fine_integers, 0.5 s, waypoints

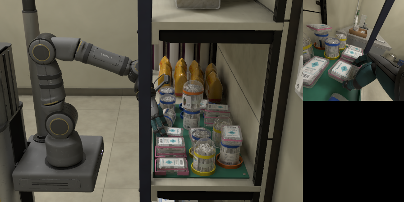R 422 -126 38, 49 -7 -87, -13 -99 0, 50, tips 13 9 105, 18 71 106, 3 72 106. Base. Camera 399 -1247 631, -2 92 -40, 100 2 0
42186,-12643,3762,29957,-1945,8006,4969,1296,928,10487,1812,7116,10553,326,7199,10557,0,0,0

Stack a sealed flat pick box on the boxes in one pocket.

42156,-18248,8259,30273,-394,8083,3439,1393,2198,10367,1707,6106,10444,338,6598,10447,4,-5,-1
